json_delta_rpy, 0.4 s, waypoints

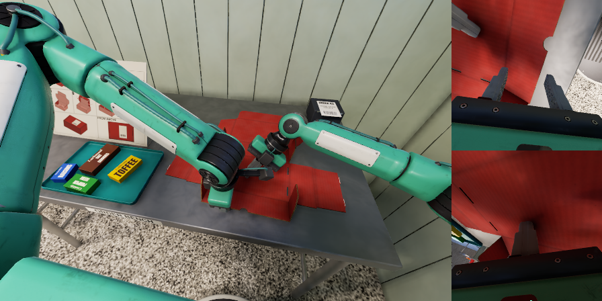R 530 29 17, -27 52 -81, -20 -85 -48, 0. L 411 75 51, 24 0 -97, -97 -1 -24, 59. Base. Head 12 44. Camera 133 17 500, 70 15 -70, 21 -98 0

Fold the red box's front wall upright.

{"right": {"position": {"x": -0.2, "y": 0.1, "z": -7.7}, "rotation": {"roll": -0.6, "pitch": -0.3, "yaw": 0.0}}, "left": {"position": {"x": 19.6, "y": -1.2, "z": -23.1}, "rotation": {"roll": 0.0, "pitch": -0.9, "yaw": -2.8}}, "head": {"pan": 0.1, "tilt": 0.0}}
